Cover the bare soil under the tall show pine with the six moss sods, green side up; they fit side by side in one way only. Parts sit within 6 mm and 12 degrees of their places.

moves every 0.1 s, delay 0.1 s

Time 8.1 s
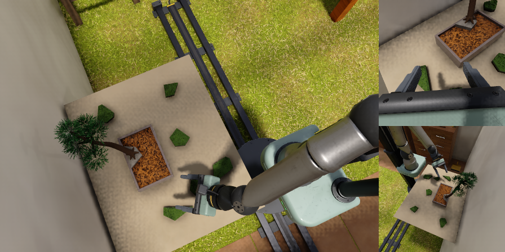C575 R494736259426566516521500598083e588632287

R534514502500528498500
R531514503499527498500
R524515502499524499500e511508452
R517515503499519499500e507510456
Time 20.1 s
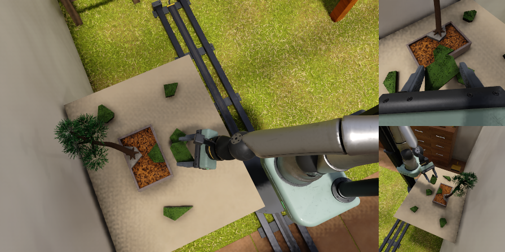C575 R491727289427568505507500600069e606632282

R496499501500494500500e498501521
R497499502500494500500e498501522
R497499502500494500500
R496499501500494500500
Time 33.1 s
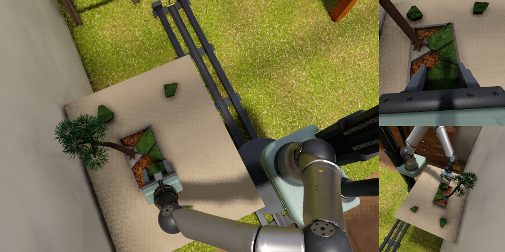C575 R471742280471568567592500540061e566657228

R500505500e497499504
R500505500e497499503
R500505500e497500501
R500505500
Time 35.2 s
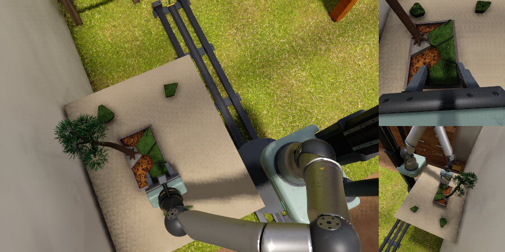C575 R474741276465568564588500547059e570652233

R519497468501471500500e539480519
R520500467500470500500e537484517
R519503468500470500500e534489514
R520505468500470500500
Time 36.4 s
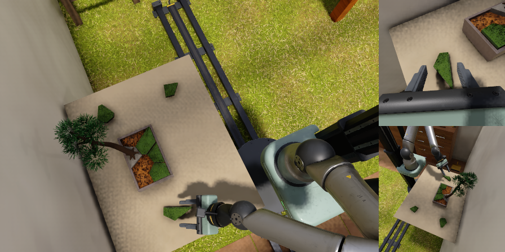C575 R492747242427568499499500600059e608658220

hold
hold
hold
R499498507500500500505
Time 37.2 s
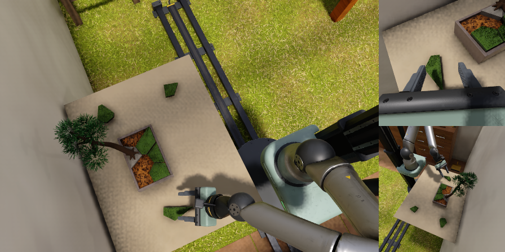C575 R491745250427568503503499600064e606658220

R494480545499517499500e486457560
R494483536499515500500e484456576
R496488525500511500500e484466573
R496490520501510500500e486479557
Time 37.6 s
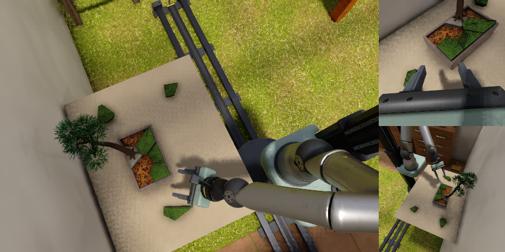C575 R489737267430569517524501597064e600641245

R496489526500513499500
R494485538500518499500
R493484548500523499500
R494485549500525499500e481496540
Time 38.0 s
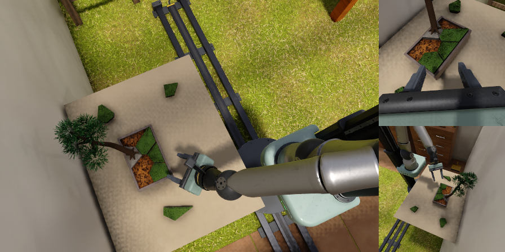C575 R487731282437570533546500589064e595634267

R494486549499526499500e473498561
R494490548499526499500e467503569
R493495548499526499500
R493499548500527499500
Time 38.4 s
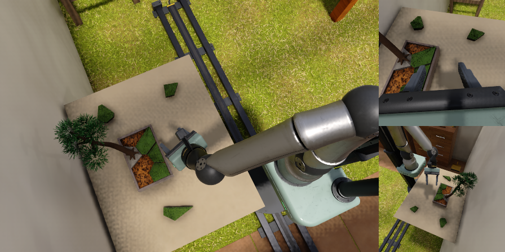C575 R484726303455572553577500564064e584633291

R493503549500528499500
R494507548500528500500e465519536
R494512548500528500500
R494517547499528500500
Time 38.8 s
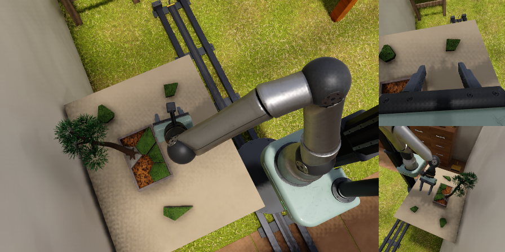C575 R482728324482573566596500526064e569640310

R495521544499527500500
R496524542499525500500e469528526
R496527538499522500500e472528524
R498527531500517500500e477525519
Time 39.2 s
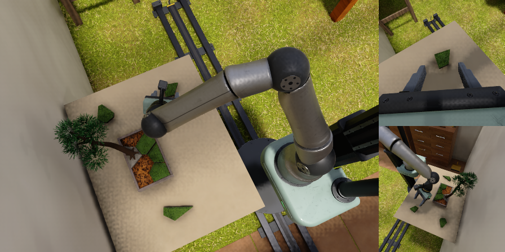C575 R480738344509575566599500486064e554651322

R499523520500512500500
R501517512
R500511506500501501500
R500505503
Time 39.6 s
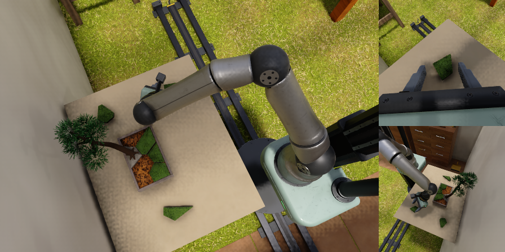C575 R480747352519575564596499472064e546660329

R500501501
hold
hold
R501506504
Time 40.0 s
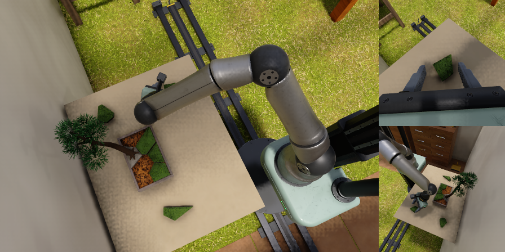C575 R480748352519575564596500472064e546660329

R503512509501500500500
R504517513
R504518513500499500500
R504515511
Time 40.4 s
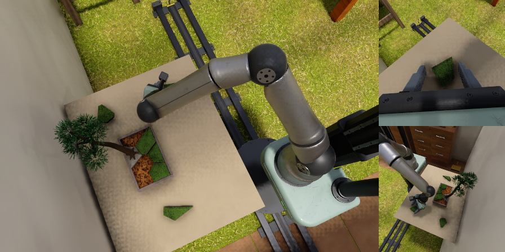C575 R481754357519574564596500472064e546662331

R502509507500500500489
R501505504
hold
hold
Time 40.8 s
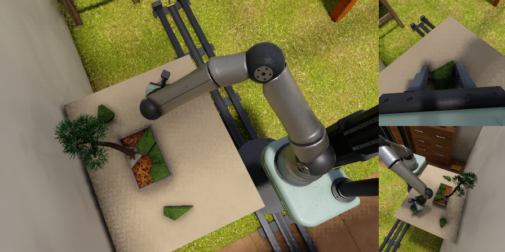C575 R482757359518574564596500472053e545664333

R500500500500500500493
hold
R500499499
R500493498
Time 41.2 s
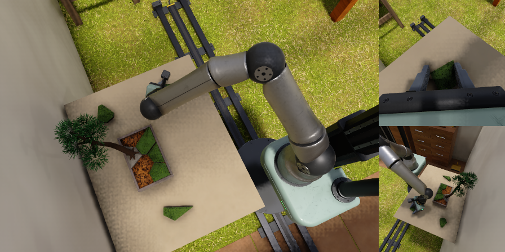C575 R482757359518574564596500472049e545664333

R499485496500499500496e506494498
R496476487500494500500e510487493
R493470476500487500500e513481486
R490471464500480500500e516478482
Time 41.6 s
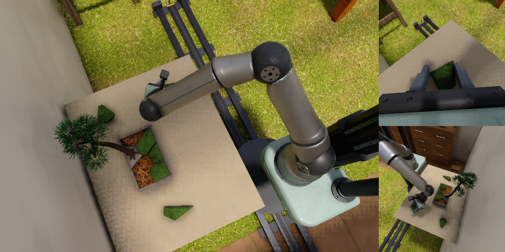C575 R480750355514574566598500479048e548660331

R489477458500475500500
R488482454500472500500
R487486453500471500500
R487490453500471500500e514487487
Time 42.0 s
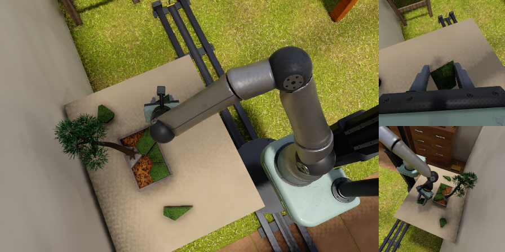C575 R475740336488574566598500518048e555651323

R487492452500471500500e512490491
R487494452499471500500
R486496452499471500500
R486497452500471500500
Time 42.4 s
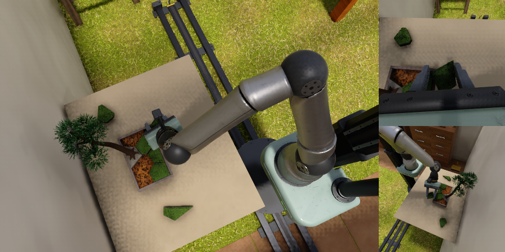C575 R469737315461574555581500558048e561645317

R487499452500471500500e504498499
R487500452499471500500e501501504
R487501452499471500500e497504506
R486503451500471500500
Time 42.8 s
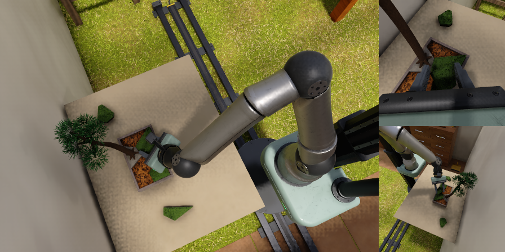C575 R463736294441574532548500588048e562644316

R487505453500472500500
R488506459499477500500
R491506467499482500500
R493506477499488500500
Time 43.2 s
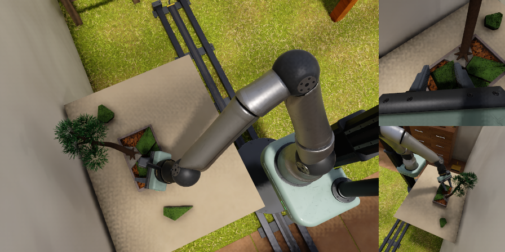C575 R458738275434574508512499599048e557648319

R496506485500494500500
R498504493
hold
R500500500499500500500
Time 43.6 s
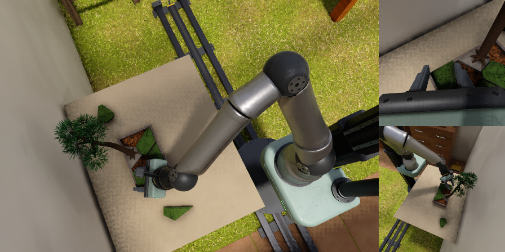C575 R456740269433574503503499600048e553650319

R500500500
Re499502503
hold
hold
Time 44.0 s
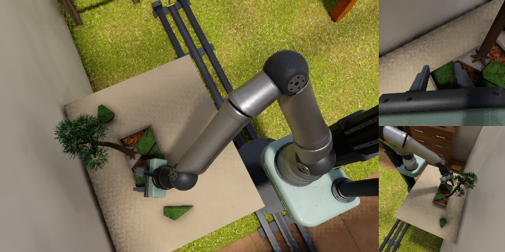C575 R456740269433574502503500600048e553651320

hold
R499501500501499500500
R499503501
R499504501500499500500
R500505501
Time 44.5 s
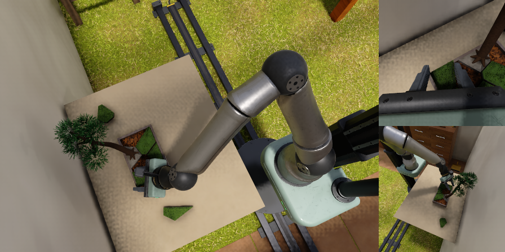C575 R456741269433574502502499600048e552651321

R500505500
R500505500
R500505500
R500505500
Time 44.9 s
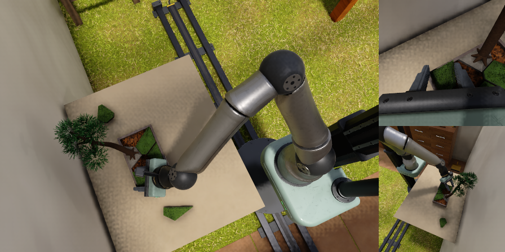C575 R456743269433574502502499600048e551652321

R500505500
R500505500
R500504499
R501503498
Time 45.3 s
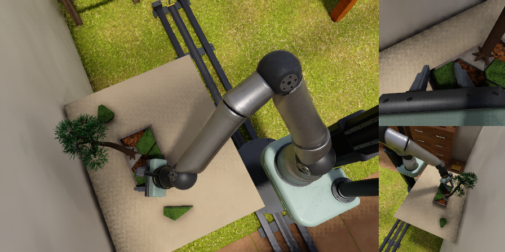C575 R456745269433574502502499600048e550653321

R501502498
R500502499
hold
hold
